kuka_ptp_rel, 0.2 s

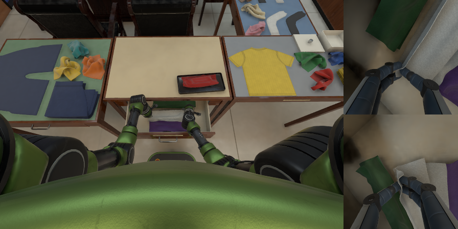R joints -25 -7 73 -72 -32 -86, 494 -115 671, 37 0 -93, -90 24 -36, 0, tips 0 -6 145, 12 5 147, -12 6 147. L joints -3 3 71 16 -87 23, 492 169 670, 40 1 -92, -83 -43 -37, 0, tips 0 6 145, 12 -5 146, -12 -4 146. Torso joints 659. Base. Head 0 69. Camera 89 0 1638, 36 0 -93, 0 -100 0

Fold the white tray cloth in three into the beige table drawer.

R: PTP_REL {A1 0.02, A2 -0.25, A3 -0.59, A4 -5.58, A5 0.97, A6 4.83}
R: GRIP(20.2)
R: SET_thumb({thumb_x 0.0, thumb_y -11.2, thumb_z 0.6})
R: SET_index({index_x 0.0, index_y 9.9, index_z 0.9})
R: SET_middle({middle_x 0.0, middle_y 10.3, middle_z 0.5})
L: PTP_REL {A1 -0.36, A2 -0.66, A3 0.69, A4 -1.06, A5 1.72, A6 -0.82}
L: GRIP(20.1)
L: SET_thumb({thumb_x 0.0, thumb_y 11.1, thumb_z 1.7})
L: SET_index({index_x 0.0, index_y -9.8, index_z 1.1})
L: SET_middle({middle_x 0.0, middle_y -10.8, middle_z 1.1})
